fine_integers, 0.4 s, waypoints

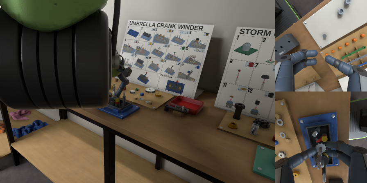R 403 -12 33, 5 -2 -100, -100 8 -5, 22, tips 0 -19 129, 12 20 131, -12 20 131. L 460 377 109, 0 0 -100, 62 79 0, 17, tips 0 18 129, 12 -17 131, -12 -17 131. Base. Camera -50 -405 302, 78 51 -37, 56 -83 5
40317,-1190,3262,-21150,22909,-761,2229,0,-1931,12856,1151,1997,13118,-1152,2017,13129,45976,37679,10938,-10293,-29661,48,1729,0,1774,12948,1151,-1671,13076,-1152,-1659,13053,0,0,0

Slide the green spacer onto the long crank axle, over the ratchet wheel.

40375,-1254,4116,-21147,22908,-761,2433,0,-2109,12950,1151,1959,13103,-1152,1978,13118,45959,37673,10942,-10293,-29660,46,1659,0,1721,12967,1151,-1660,13083,-1151,-1701,13091,-13,3,1
